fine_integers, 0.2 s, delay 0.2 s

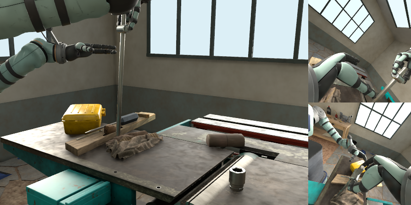R 520 -266 360, -35 11 -93, 31 95 0, 30, tips 13 8 104, 13 63 105, 5 38 53. L 544 -155 295, 4 -100 0, -100 -4 0, 81, tips 13 10 103, 18 -89 104, 3 -90 105. Camera -136 -827 325, 80 57 -20, 58 -82 1
51980,-26602,36012,-4299,-27365,-758,3018,1339,756,10446,1343,6303,10515,538,3765,5271,54402,-15548,29521,12383,-11893,12371,8060,1276,1031,10332,1778,-8903,10426,344,-8952,10525

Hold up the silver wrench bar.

51985,-26621,36106,-4302,-27362,-759,1475,1472,2449,10251,1503,4625,10130,538,3768,5262,54413,-15549,29529,12383,-11901,12373,8060,2076,631,10432,1778,-9203,10326,344,-9052,10525
